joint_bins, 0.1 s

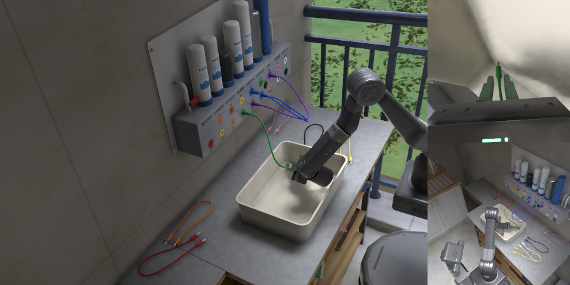R joints -39 51 88 93 -59 85, 580 176 846, 76 -49 -43, 7 72 -69, 20. Torso joints 403. Base. Camera -15 1428 1992, 51 -64 -58, -83 -54 -13

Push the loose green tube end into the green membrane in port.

129 129 127 127 129 128 47 128 128 128 128
